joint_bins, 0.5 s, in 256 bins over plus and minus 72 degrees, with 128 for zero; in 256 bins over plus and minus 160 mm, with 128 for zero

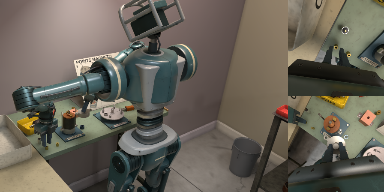R joints 84 -2 -104 102 -116 69 61, 340 136 979, 21 23 -95, 76 -65 0, 20. L joints 60 77 -100 114 -116 58 65, 317 359 861, 1 0 -100, 32 -95 0, 22. Torso joints 508. Base. Camera -1000 973 1891, 65 -61 -46, -64 -76 11

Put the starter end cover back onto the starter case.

132 119 135 118 136 131 121 0 128 128 128 128 128 128 128 50 128 128 128 128
